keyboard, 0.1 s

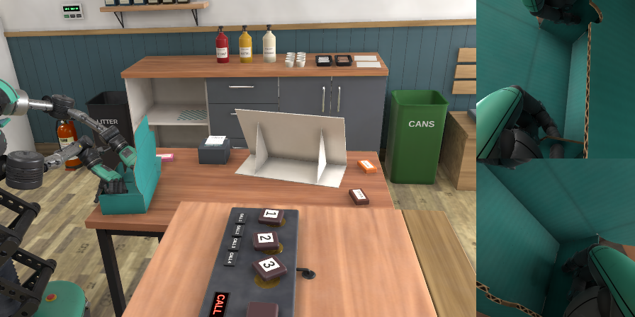R -486 777 1332, -5 94 -33, 99 0 -16, 73, tips 12 -14 122, 10 104 123, 6 44 75, -11 35 66, -21 40 59. L -408 780 1503, 47 88 7, -49 20 85, 0, tips 17 -34 107, 20 -48 107, 6 -45 61, -10 -43 56, -22 -42 51. Base. Camera 814, -2 43 90, 100 5 0

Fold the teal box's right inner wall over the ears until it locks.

R> f2 x5 index 0 -2 0 ring 0 1 0
